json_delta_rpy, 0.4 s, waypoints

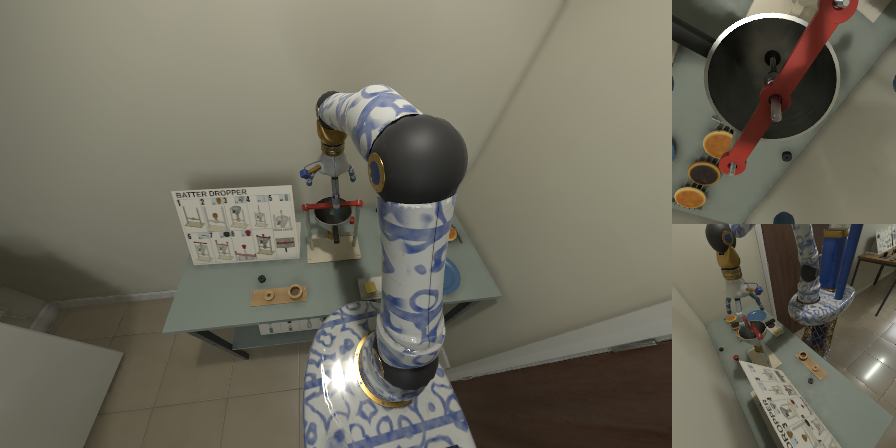R 524 37 330, 8 -1 -100, 99 -7 8, 142, tips 0 -81 147, 70 41 147, -70 40 147. Base. Camera 14 135 806, 61 -13 -78, -21 -98 0

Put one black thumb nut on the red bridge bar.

{"arm": {"position": {"x": -5.8, "y": 33.4, "z": 27.5}, "rotation": {"roll": -0.7, "pitch": 0.0, "yaw": 8.3}, "grip": 0.85, "thumb": {"thumb_x": 0.0, "thumb_y": 14.8, "thumb_z": 0.2}, "index": {"index_x": -11.3, "index_y": -7.0, "index_z": 0.2}, "middle": {"middle_x": 11.3, "middle_y": -6.5, "middle_z": 0.2}}}
